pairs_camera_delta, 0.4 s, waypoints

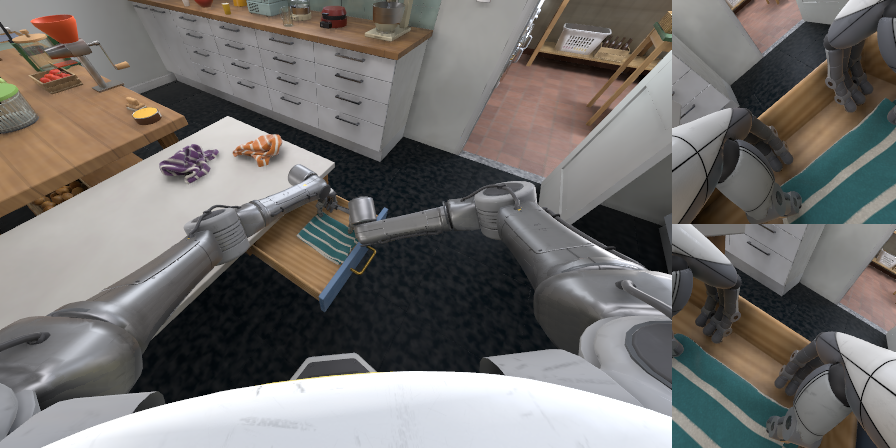R 67 10 892, -22 61 76, 45 -62 64, 34, tips 14 25 134, 25 75 136, 6 76 135, -11 77 131. L -43 -52 937, -8 70 71, -66 50 -56, 34, tips 14 -26 134, 25 -76 136, 6 -76 135, -11 -76 131. Base. Camera 1414, 0 -60 -80

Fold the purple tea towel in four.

R: position x=-7 y=-45 z=-97 rotation rx=+5.5 ry=+3.7 rz=-2.2 grip=+1 thumb thumb_x=+0 thumb_y=+0 thumb_z=+0 index index_x=+0 index_y=+0 index_z=+0 middle middle_x=+0 middle_y=+0 middle_z=+0 ring ring_x=+0 ring_y=+1 ring_z=+0 | L: position x=-6 y=-48 z=-97 rotation rx=+5.7 ry=+3.8 rz=-2.5 thumb thumb_x=+0 thumb_y=+1 thumb_z=+0 index index_x=+0 index_y=-1 index_z=+0 middle middle_x=+0 middle_y=-1 middle_z=+0 ring ring_x=+0 ring_y=+0 ring_z=+0 | base forward=+0 left=+0 turn_left=+0.0
